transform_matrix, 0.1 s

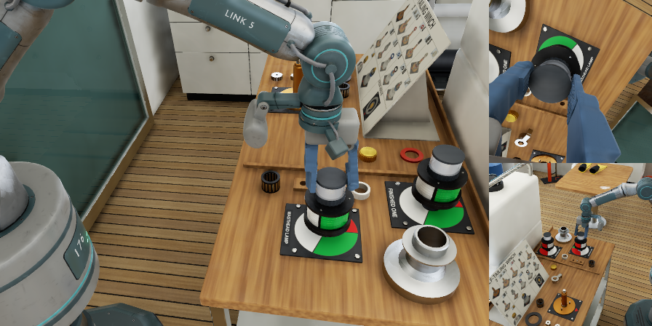R 667 -127 140, -1 -1 -100, -96 27 1, 55. Camera 473 -624 634, 10 76 -64, 98 -19 -7
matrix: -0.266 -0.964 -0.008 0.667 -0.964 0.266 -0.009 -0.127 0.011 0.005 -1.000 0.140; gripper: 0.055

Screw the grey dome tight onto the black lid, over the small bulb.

matrix: -0.608 -0.794 -0.004 0.672 -0.794 0.608 -0.009 -0.117 0.010 -0.002 -1.000 0.141; gripper: 0.044
